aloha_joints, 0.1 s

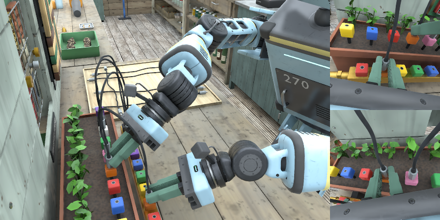R joints 134 -1 -121 43 -108 46 68, 825 -78 153, 82 -8 -57, -10 -99 0, 15. L joints 113 17 -87 61 -121 21 26, 795 23 107, 77 -52 -37, -56 -83 0, 13. Torso joints 355. Base. Camera 1050 381 577, -54 -66 -52, -78 63 0
[1.967, 0.297, -1.514, 1.057, -2.118, 0.369, 0.457, 0.12, 2.341, -0.009, -2.120, 0.751, -1.880, 0.800, 1.189, 0.13, 0.355, 0.000, 0.000, 0.000]

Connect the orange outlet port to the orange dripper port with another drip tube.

[1.970, 0.311, -1.504, 1.092, -2.132, 0.401, 0.474, 0.22, 2.358, 0.003, -2.118, 0.783, -1.882, 0.811, 1.200, 0.26, 0.354, 0.000, 0.000, 0.000]
